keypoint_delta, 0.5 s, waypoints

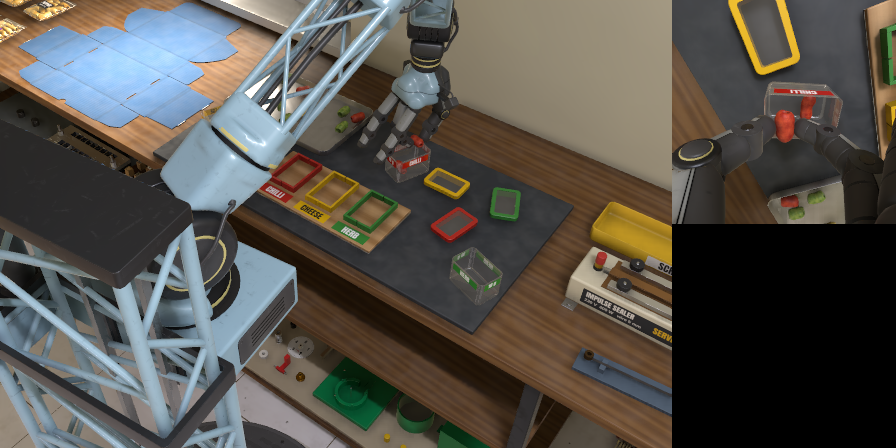R 171 1019 1300, -2 100 -1, -87 -2 -50, 17, tips 0 -20 176, 30 114 166, 0 20 178, -30 117 163. Base. Camera 1119, 0 70 71, 100 0 0

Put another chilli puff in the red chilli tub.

R500500500503500503495499498t500499500i500502499m500501500r500500500 B500500500
